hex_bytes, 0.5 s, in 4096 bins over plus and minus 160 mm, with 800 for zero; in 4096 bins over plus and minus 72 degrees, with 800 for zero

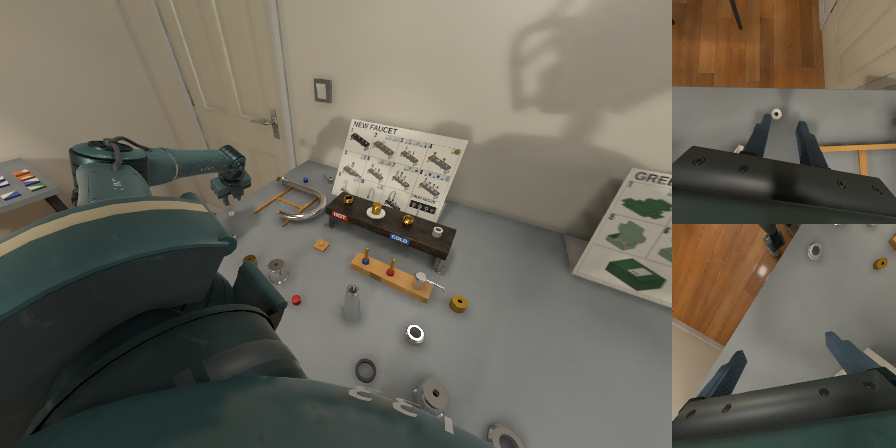R 494 139 -47, 0 100 1, -31 -1 95, 110. L -364 457 677, -35 87 35, 70 0 71, 35. Base. Head 47 40. Camera 532, 0 64 77, 100 0 0

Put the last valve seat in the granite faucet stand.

80080080080080080000081078B96B7EE82782AAE1800800800800800
